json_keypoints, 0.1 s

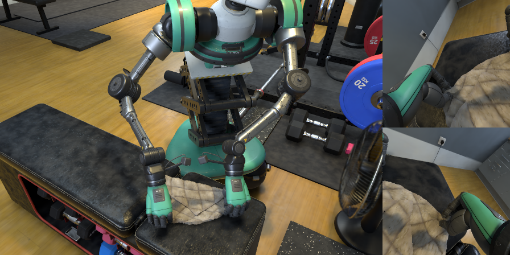R 605 -341 475, -1 7 -100, 100 -5 -1, 1, tips 16 28 124, 21 44 123, 4 44 124, -12 47 122, -28 49 109. L 615 -142 475, -3 -7 -100, -100 5 3, 0, tips 15 -29 124, 20 -44 123, 5 -42 123, -13 -47 122, -28 -49 109. Camera 1169 -402 1268, -78 19 -59, 23 97 1
{"right": {"points": [606.3, -349.1, 594.9, 594.8, -340.0, 475.3, 615.4, -341.0, 475.0], "thumb": [15.5, 28.2, 124.0], "index": [20.9, 43.9, 123.4], "middle": [3.7, 43.7, 123.8], "ring": [-12.4, 47.2, 121.9], "little": [-28.0, 49.2, 109.3]}, "left": {"points": [618.6, -133.5, 594.2, 604.6, -141.9, 474.9, 624.6, -142.9, 474.3], "thumb": [14.7, -28.7, 123.7], "index": [20.4, -44.0, 123.4], "middle": [4.6, -42.5, 123.0], "ring": [-12.8, -46.5, 121.7], "little": [-27.7, -49.1, 109.3]}}

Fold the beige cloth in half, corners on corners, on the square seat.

{"right": {"points": [607.4, -349.4, 591.2, 596.4, -340.3, 471.7, 616.3, -341.3, 471.4], "thumb": [20.5, 73.1, 101.0], "index": [17.9, 24.5, 111.9], "middle": [5.5, 35.6, 118.5], "ring": [-12.4, 47.1, 122.0], "little": [-27.9, 49.2, 109.3]}, "left": {"points": [620.5, -132.4, 590.6, 607.0, -140.6, 471.2, 626.9, -141.6, 470.7], "thumb": [20.5, -72.1, 102.1], "index": [18.0, -23.5, 111.2], "middle": [5.3, -35.5, 118.5], "ring": [-12.8, -47.2, 121.6], "little": [-27.7, -49.4, 109.2]}}
